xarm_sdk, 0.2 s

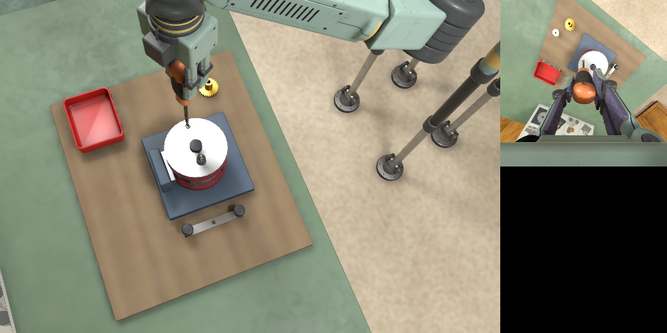R 812 34 1082, 0 0 -100, -40 92 0, 31. Base. Camera 941 377 1752, -21 -25 -95, -88 48 7
arm.set_servo_cartesian([812.0, 34.1, 1081.8, -179.9, -0.1, -156.3])
arm.set_gripper_position(220)
base.move(0.0, 0.0, 0.0)

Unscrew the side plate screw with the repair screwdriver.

arm.set_servo_cartesian([811.3, 35.4, 1081.6, -179.9, -0.1, -185.9])
arm.set_gripper_position(0)
base.move(0.1, 0.2, 0.0)
